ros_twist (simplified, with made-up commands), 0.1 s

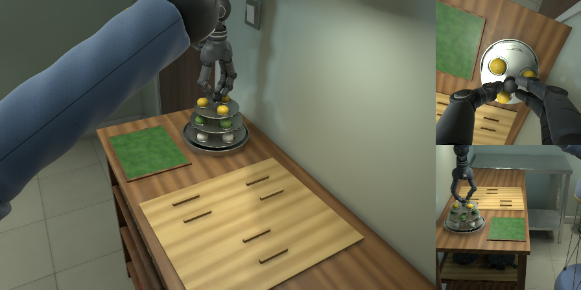R 952 -21 181, 0 0 -100, 100 -7 0, 22, tips 0 -20 176, 15 23 177, -15 25 178. Base. Camera 160 -738 710, 62 54 -57, 68 -74 3

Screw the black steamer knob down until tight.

twist: {linear: {x: 0.000, y: 0.000, z: 0.000}, angular: {x: -0.04, y: -0.02, z: 0.90}}
gripper: {position: 0.027}
thumb: {thumb_x: 0.000, thumb_y: -0.013, thumb_z: 0.001}
index: {index_x: 0.000, index_y: 0.014, index_z: 0.000}
middle: {middle_x: 0.000, middle_y: 0.014, middle_z: 0.000}
cmd_vel: {linear: {x: 0.000, y: 0.000}, angular: {z: 0.00}}
